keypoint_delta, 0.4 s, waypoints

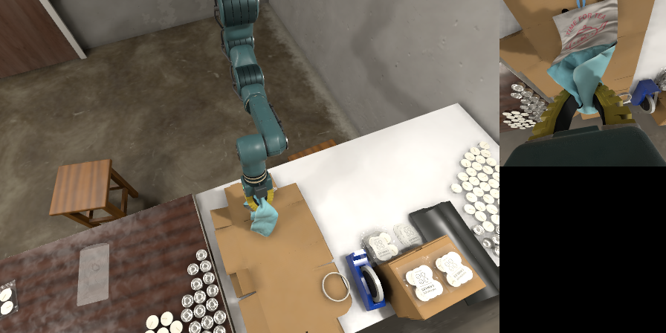R 12 806 282, 12 94 -33, 94 -1 33, 3. Base. Camera 1703, -3 88 47, 100 3 0

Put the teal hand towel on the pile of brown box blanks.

R519568444504500499496500497
